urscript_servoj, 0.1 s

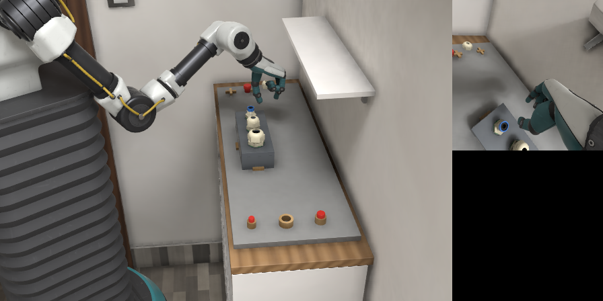R joints 28 4 93 -3 -84 10, 569 -275 133, 0 0 -100, 98 -20 0, 22, tips 15 21 125, 15 72 126, 6 44 74, -10 40 66, -22 39 60. Torso joints 440. Base. Camera -264 -1285 796, 47 70 -54, 81 -58 -3
servoj([0.4844, 0.0675, 1.6233, -0.0569, -1.4686, 0.1752])
rq_move(198)
set_thumb([0.015, 0.021, 0.125])
set_index([0.015, 0.072, 0.126])
set_middle([0.006, 0.044, 0.074])
set_ring([-0.010, 0.040, 0.066])
set_little([-0.022, 0.039, 0.060])
set_torso([0.440])
set_base([0.000, 0.000, 0.0000])

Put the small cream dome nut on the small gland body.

servoj([0.4807, 0.0670, 1.6097, -0.0495, -1.4449, 0.1566])
set_thumb([0.014, 0.021, 0.125])
set_middle([0.007, 0.044, 0.074])
set_little([-0.021, 0.039, 0.060])
